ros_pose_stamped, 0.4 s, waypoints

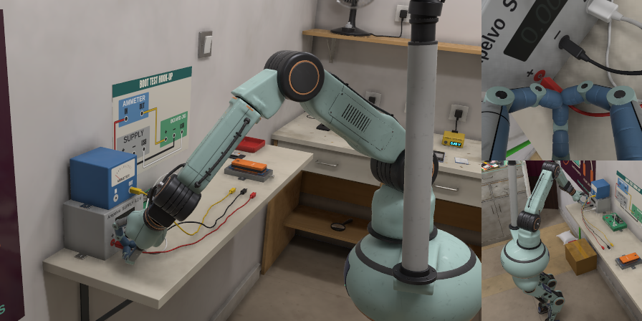R 527 336 34, 64 -22 -74, -77 -14 -62, 1, tips 0 -8 131, 9 3 134, -8 3 133. Base. Camera -105 1250 644, 35 -88 -33, -92 -39 7
pose: {position: {x: 0.5271, y: 0.3363, z: 0.0344}, orientation: {x: -0.678, y: 0.639, z: -0.332, w: 0.148}}
gripper: {position: 0.0009}
thumb: {thumb_x: 0.0000, thumb_y: -0.0077, thumb_z: 0.1306}
index: {index_x: 0.0085, index_y: 0.0028, index_z: 0.1338}
middle: {middle_x: -0.0081, middle_y: 0.0031, middle_z: 0.1335}
base: {forward: 0.0000, left: 0.0000, turn_left: 0.000}

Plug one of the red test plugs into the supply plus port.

pose: {position: {x: 0.5341, y: 0.3364, z: 0.0345}, orientation: {x: -0.678, y: 0.638, z: -0.332, w: 0.148}}
gripper: {position: 0.0000}
thumb: {thumb_x: 0.0000, thumb_y: -0.0056, thumb_z: 0.1294}
index: {index_x: -0.0014, index_y: -0.0008, index_z: 0.1271}
middle: {middle_x: 0.0016, middle_y: -0.0005, middle_z: 0.1270}
